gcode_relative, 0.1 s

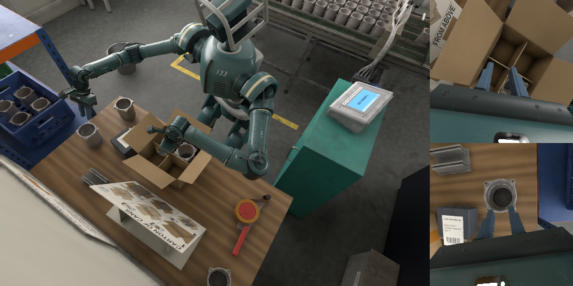R 638 -317 180, 34 15 -93, 40 -92 -1, 28. L 465 100 240, 23 -35 -91, -83 -56 1, 32. Base. Camera 654 594 1099, -37 -37 -85, -76 65 4

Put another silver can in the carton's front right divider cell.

T1 G91 G1 X7.5 Y4.0 Z-8.2 A-0.2 B0.4 C-2.1 S28.0
T2 G91 G1 X3.8 Y24.9 Z1.2 A-0.7 B-0.4 C-1.0 S32.2
